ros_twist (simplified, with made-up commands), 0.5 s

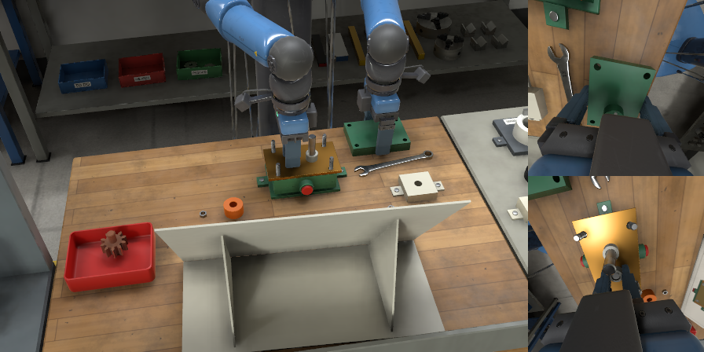R 506 -6 66, 0 0 -100, 99 11 0, 23. L 394 184 16, 0 0 -100, -99 -11 0, 88. Base. Camera 1353 -45 839, -72 -1 -70, 2 100 -4

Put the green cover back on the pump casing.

right_twist: {linear: {x: 0.000, y: 0.000, z: -0.001}, angular: {x: 0.00, y: 0.00, z: 0.00}}
right_gripper: {position: 0.040}
left_twist: {linear: {x: 0.000, y: 0.000, z: 0.000}, angular: {x: 0.00, y: 0.00, z: 0.00}}
left_gripper: {position: 0.078}
cmd_vel: {linear: {x: 0.000, y: 0.000}, angular: {z: 0.000}}
